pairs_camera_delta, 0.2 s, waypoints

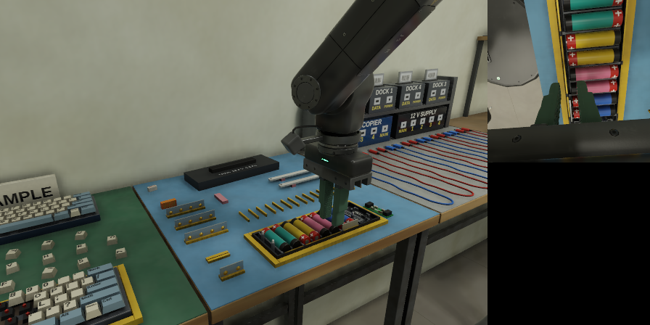R 155 92 581, 2 94 34, -49 -29 82, 19. Base. Camera 337, -2 -94 -34

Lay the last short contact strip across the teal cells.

position x=-54 y=+11 z=-27 rotation rx=-0.2 ry=-0.1 rz=+0.1 | base forward=+0 left=+0 turn_left=+0.0
